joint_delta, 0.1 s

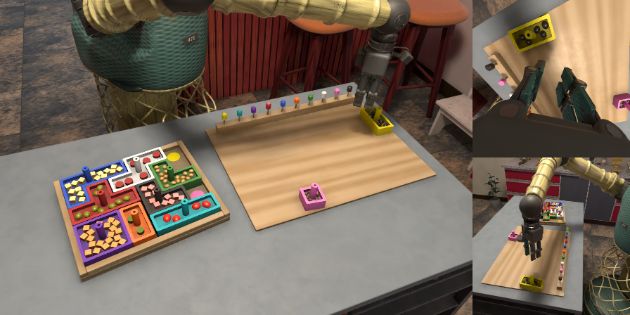R joints 117 11 65 84 -61 -76 39, 776 116 134, -1 -1 -100, 41 -91 1, 33. Torso joints 559. Base. Camera 1127 -778 748, -49 53 -69, 73 69 2

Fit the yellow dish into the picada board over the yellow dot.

R481443511431503491487500 T501 B500500500
